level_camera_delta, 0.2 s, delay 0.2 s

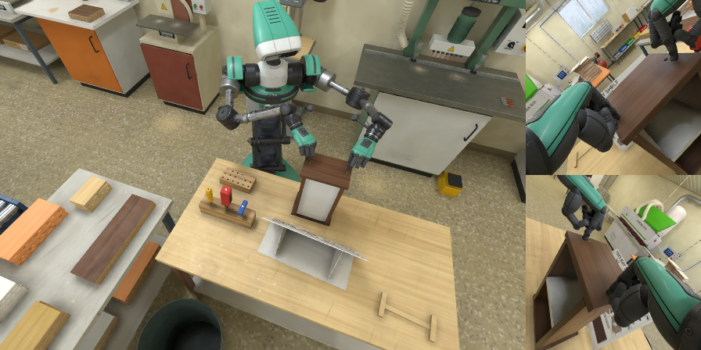R 226 857 748, 18 94 -29, 49 -35 -80, 0, tips 21 44 81, 17 47 124, 6 44 74, -10 40 66, -22 39 60. L 386 857 696, -21 94 -28, 59 35 73, 0, tips 21 -44 81, 17 -49 125, 6 -44 74, -10 -40 66, -22 -39 60. Base. Camera 1209, 2 80 60, 100 -3 0

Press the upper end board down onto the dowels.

R503515493504500503500t501500500i499504501m500500500r500500501l500499500 L498515493504501498500t500500500i499494501m500500500r500500500l501501501 B500500500
